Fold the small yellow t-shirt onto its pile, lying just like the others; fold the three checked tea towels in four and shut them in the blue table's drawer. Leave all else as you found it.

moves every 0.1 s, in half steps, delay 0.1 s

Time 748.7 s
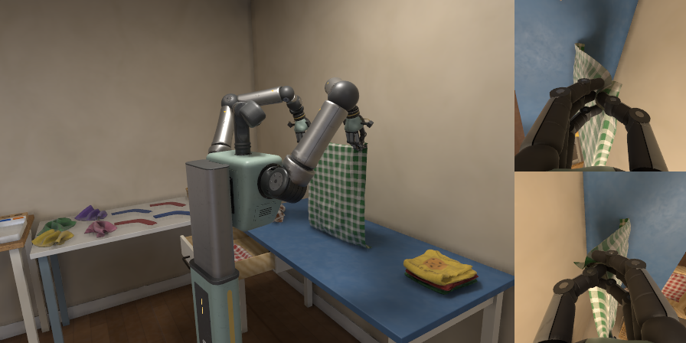C512 R609557621528593525425538446000t500500641i523497642m500514649r477495641e569502530 L563561684532593519574462555000t500504642i523496644m500487647r477498643e466504679

R462540470494502509500 L461540474494500509500
R461540472494502509500e508508483 L461540474494500509500
R461542472494500509500e508508483 L459540474494500509500
R461542472494500509500 L459540474494500509500
R461540472494500509500 L461540474493500511500
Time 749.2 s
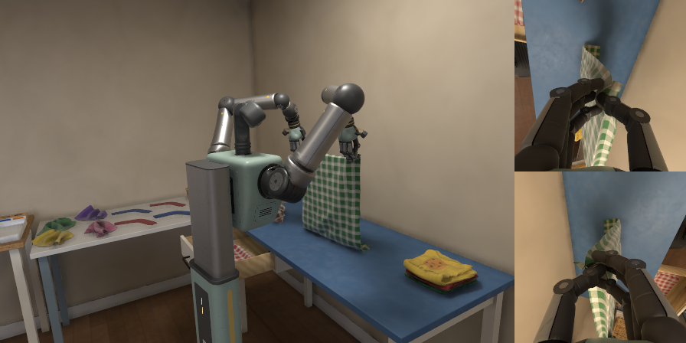C512 R599568614521596520422529444000t500500641i523497642m500514649r477495641e572504525 L554572677526596514577471557000t500504642i523496644m500487647r477498643e462507684

R462542470494500509500 L461542474493500511500
R464542471492500508500 L461542474494500509500e493510513
R463542473492500508500 L461542474494502509500
R461542474494502509500 L461542474494502509500
R461544472493502511500 L463542475493500511500
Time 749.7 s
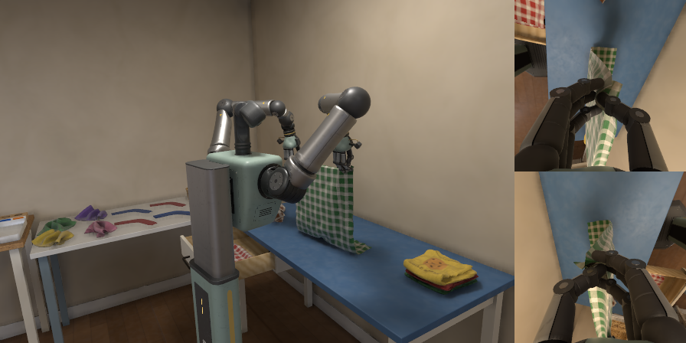C512 R590579607514598515420520443000t500500641i523497642m500514649r477495641e576507521 L544583670518598509579480558000t500504642i523496644m500487647r477498643e459510688

R463544473493500511500 L463542475493500511500
R463544473494500509500e512512493 L463544475494500509500
R463542473494500509500 L463544475494500509500
R463542473491500510500 L461542474493500511500
R463544475491500510500 L461542474491502512500
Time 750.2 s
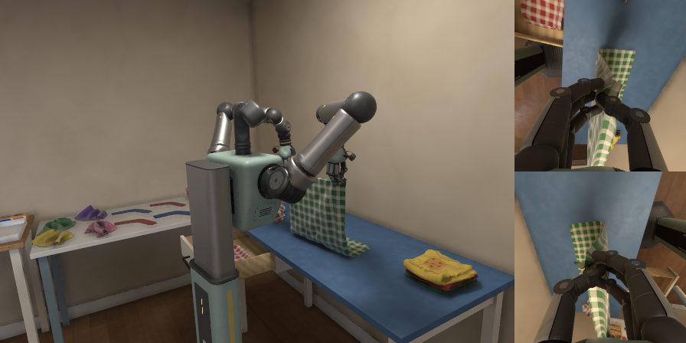C512 R581590601506599509419510442000t500500641i523497642m500514649r477495641e579511518 L535595664510599503580490559000t500504642i523496644m500487647r477498643e459514692

R463544475491500510500 L463544475491502512500e503514513
R463544473491500510500 L465544475491500510500
R463544473493500511500 L463542475493500511500
R463544473493500511500 L463544475493500511500
R463544473491500510500e516516504 L463544475491502510500
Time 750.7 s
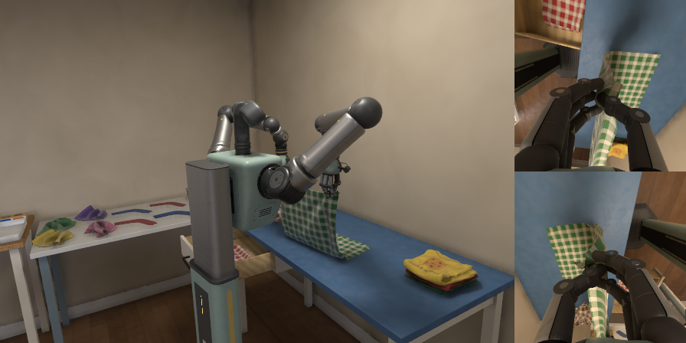C512 R571602594496600502419499441000t500500641i523497642m500515649r477495641e584516518 L526606657500600496581502559000t500504642i523496644m500487647r477498643e460518695

R465546473491500510500e515514508 L465544475491502510500
R465546475491500512500 L464544477493500513500e518528521
R465546475491500512500 L464544477493500513500
R469540476494500509500 L468540478493502511500
R470534479494500507500 L472536481494502507500
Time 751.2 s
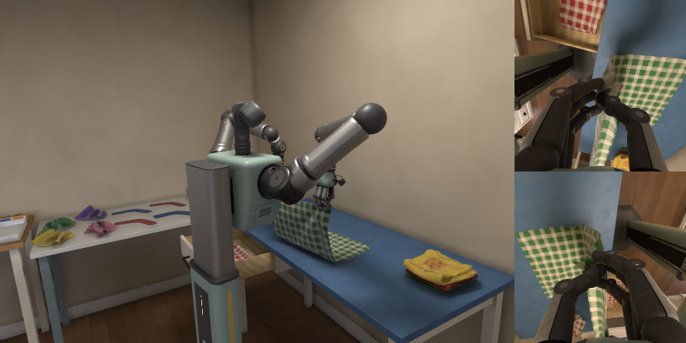C512 R563615588487599495420486441000t500500641i523497642m500515649r477495641e588520520 L517619651490599489581515557000t500504642i523496644m500487647r477498643e464525700

R477524482495500505500 L477526484495500505500
R484516488497500503500 L484514490
L491506496
L494502499500500502500
hold
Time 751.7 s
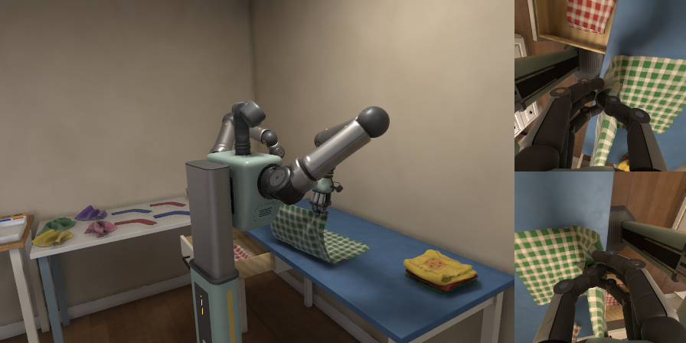C512 R560617586484599493421483441000t500500641i523497642m500515649r477495641e590522520 L515621649488598487580517558000t500504642i523496644m500487647r477498643e464527701

hold
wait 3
R493506496 L494506499
R489514493498500501500 L491514496
R485526492497500503500 L485524494498502501500
R483536494497502503500 L482534496497502503500
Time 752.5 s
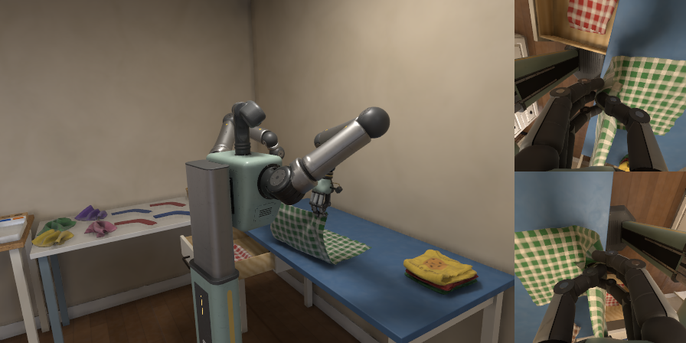C512 R559619586483598492421482441000t500500641i523497642m500515649r477495641e591524522 L514623649488598487580517557000t500504642i523496644m500487647r477498643e465529702

R485544494497502503500e514516526 L484544498497500505500
R490548498497500503500 L488548499497500505500
R498548501500500500500 L495546503500500500500
R503546505503500495500 L503544507505500495500e519516505
R514542509507500489500 L513540513509500490500e520512501
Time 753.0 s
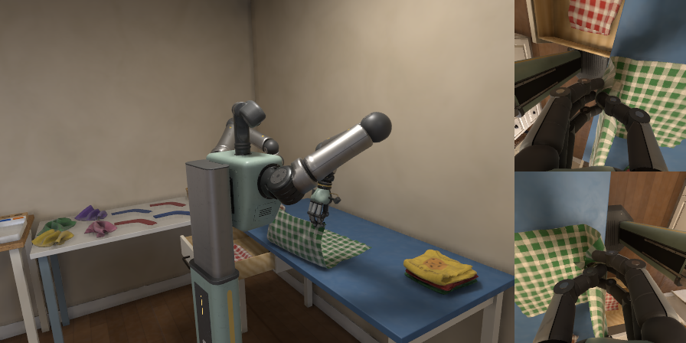C512 R558631586482598492421480442000t500500641i523497642m500515649r477495641e595529528 L512635649486598485580520557000t500504642i523496644m500487647r477498643e470535704

R523538514509502488500 L521538517509500488500
R530534519509502486500 L524534520509500486500
R532532522510500484500 L528530521511500486500
R532528522510500482500 L529526523512500484500
R532526522512502484500e504508517 L529524523512500484500
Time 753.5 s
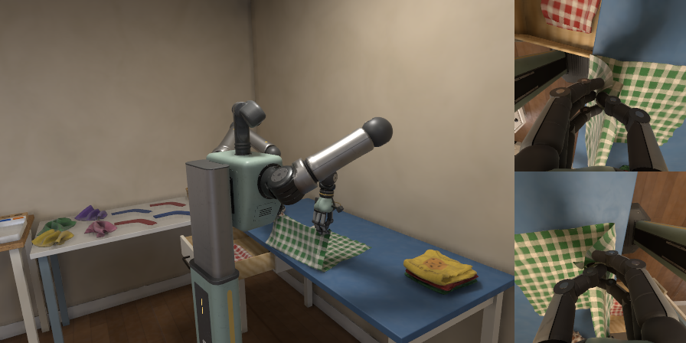C512 R565641592494600500420495441000t500500641i523497642m500515649r477495641e598532533 L519644654497600494581506558000t500504642i523496644m500487647r477498643e474539705

R534524522512502484500 L529522523512500484500
R536524523510502484500 L531522526512500484500
R536526523509500486500e515532514 L531522526511500486500
R533526524507500489500e521544509 L531524526509500490500
R536526523506502491500 L533524524508500492500
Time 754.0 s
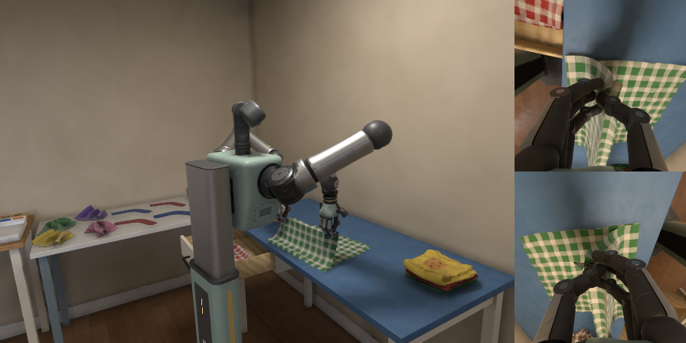C512 R575648599506599509420510441000t500500641i523497642m500515649r477495641e600538537 L528650661511599503580489558000t500504642i523496644m500487647r477498643e478542706

R536526523506502491500 L531524524506500491500
R534524522507500489500 L531522526506500491500e508536510
R531524524507500489500 L530522528506500491500e508538510
R531524524506502491500e512534509 L529522525506500491500
R535526525506502493500e516546504 L531522526506500491500
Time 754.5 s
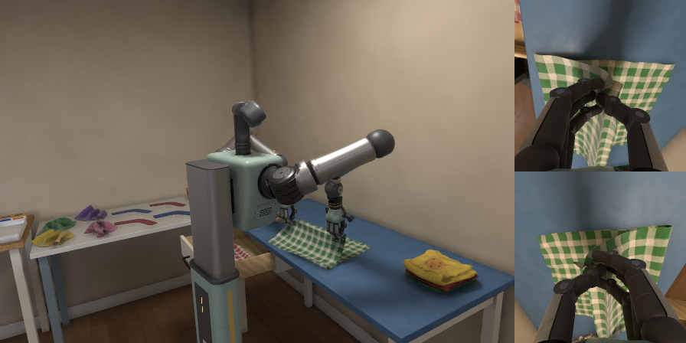C512 R586655607515598515421521443000t500500641i523497642m500515649r477495641e603545540 L539657668519598509579479558000t500504642i523496644m500487647r477498643e481549707

R536528521506500493500e511538505 L533522526506500493500
R536526523506500493500e508528510 L533522526505500495500
R534526522504502493500 L531524526505500495500
R533524524504502493500 L531522526506500493500
R530522521505500495500 L526520522505500495500
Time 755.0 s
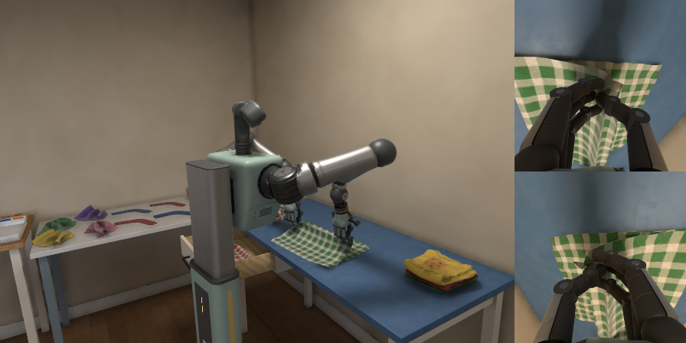C512 R596662614521596519422528444000t500500641i523498642m500515649r477495641e605552543 L549663675524596513577472557000t500504642i523496644m500487647r477498643e484554707

R525520516503500495500 L522516520505500495500
R518516510 L515512514
R509510506502502499500 L508508510
R504504501 L503504507
R500500498
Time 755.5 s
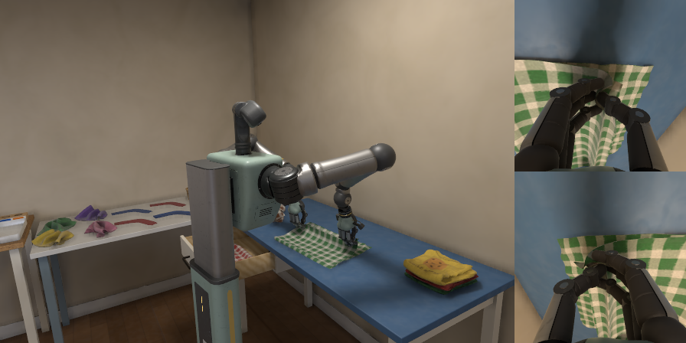C512 R601665618522595521422530445000t500500641i523498642m500515649r477495641e606555544 L553666679527595515577470557000t500504642i523496644m500487647r477498643e486556707

R499500498500500498500
hold
hold
hold
R500502498 L498502501
R506506501 L501504502
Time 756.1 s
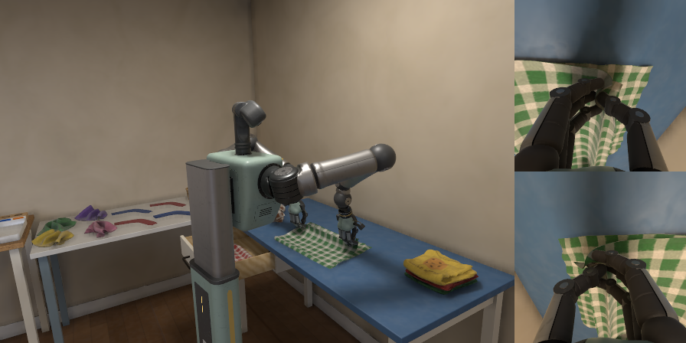C512 R601666618523595521423531445000t500500641i523498642m500515649r477495641e606556544 L553666679527595515577469557000t500504642i523496644m500487647r477498643e486557707

R513512505498502501500 L507510506500500502500
R519516508495502503500 L512514509499500504500
R523522514495500503500e502526517 L518520512501500506500
R525526514495500503500e505540515 L519522515501500506500
R524526512495500505500 L519524515498500508500e517524496
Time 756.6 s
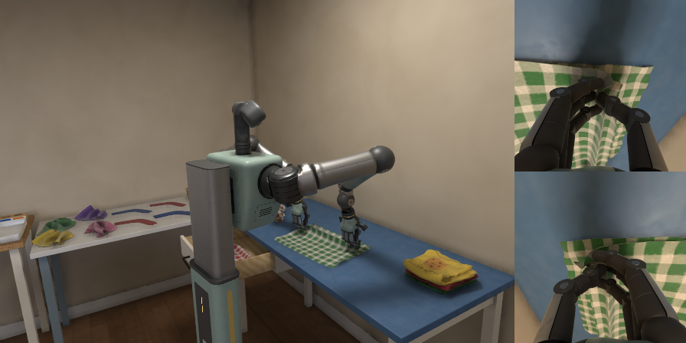C512 R606670621521596519422528444000t500500641i523498642m500515649r477495641e606561547 L557670681524596515577472557000t500504642i523496644m500487647r477498643e490559706

R520524511494500507500 L515522514494500509500e510534500
R512516509494502507500 L509518512494500509500e508530500
R507510506495502505500 L504512509497500505500
L499506504499500504500
hold
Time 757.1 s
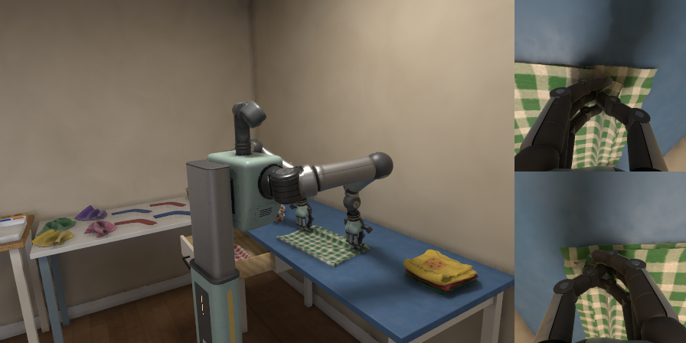C512 R611675624516598514421521443000t500500641i523498642m500515649r477495641e606564551 L561674683518598511579479558000t500504642i523496644m500487647r477498643e493564705

hold
hold
hold
R500500498500500502500 L497502503500502502500
R502500499t500511494i500499500m500481493r500501501 L499502504t500487493i500503499m500514495r500503499
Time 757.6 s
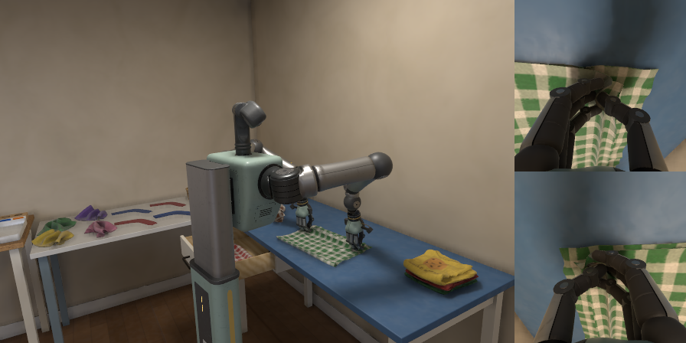C512 R611674624515598514421520442000t500500641i523498642m500515649r477495641e606564551 L561674683518598510579480558000t500504642i523496644m500487647r477498643e493564705

R504502501497502503500t500500499i500506502m500488495r500508503 L501502504499500504500t500498498i500497501m500508497r500497501
R504502501t500492503i500509504m500492498r500511505 L501500504497500503500t500506502i500494502m500503499r500493502
R504500501497502503500t500486504i500513504m500497498r500514505 L501500506497500503500t500512503i500490503m500498500r500488503
R501500502t500489504i500508503m500493497r500508503 L501500504497500503500t500510503i500494502m500501500r500493502
R501500504500500502500t500487503i500507501m500497497r500509501 L504500501497500503500t500510502i500494501m500496500r500493501
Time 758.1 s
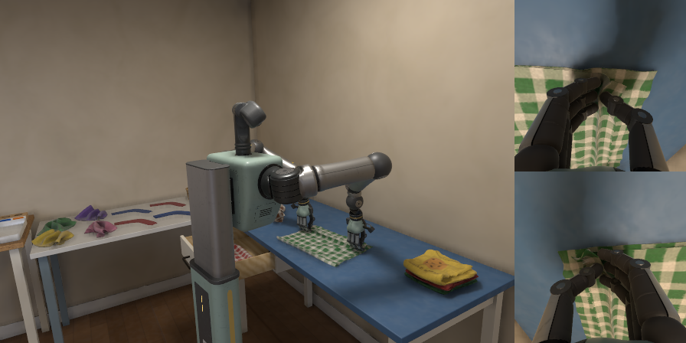C512 R612675624513599511420517443004t500491644i523509647m500512648r477507646e605565552 L562674685515599508580483558007t500512644i523488646m500487647r477488646e494564705

R501500504497500503500i500502500m500496498r500507501 L504498501499500504500t500503501i500498500m500499500r500498500
R501498502497500503500t500490501i500504500m500501498r500511501 L504498501499500504500t500504500i500495500m500496500r500496500
R503498503t500494501i500501500m500500499 L504498501498500501500t500501500i500498500m500498500r500499500
R503500503500500502500t500493500i500505500m500505499r500511501 L503500503498500501500t500504500i500495500m500495500r500496500
R501500502497500503500t500497500i500503500 L503498503497500503500t500501500i500499500m500499500r500499500
